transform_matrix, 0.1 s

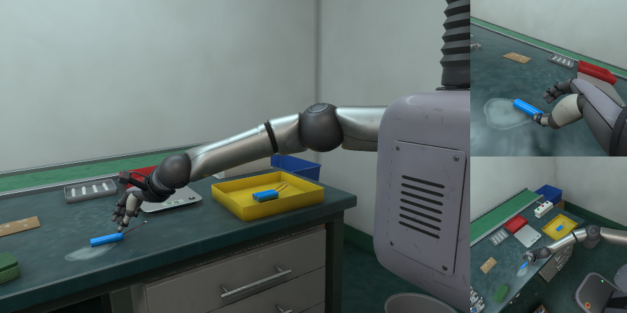R 602 285 43, 11 56 -82, 99 -4 11, 30, tips 13 18 105, 20 60 105, 6 60 105, -8 34 55. Camera -133 370 343, 86 -45 -23, -47 -88 -5
matrix: -0.031 0.994 0.107 0.602 0.825 -0.035 0.564 0.285 0.564 0.105 -0.819 0.043; gripper: 0.030; thumb: 0.013 0.018 0.105; index: 0.020 0.060 0.105; middle: 0.006 0.060 0.105; ring: -0.008 0.034 0.055

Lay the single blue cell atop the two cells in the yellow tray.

matrix: -0.028 0.994 0.108 0.602 0.825 -0.038 0.564 0.293 0.564 0.105 -0.819 0.029; thumb: 0.013 0.018 0.104; middle: 0.005 0.060 0.105
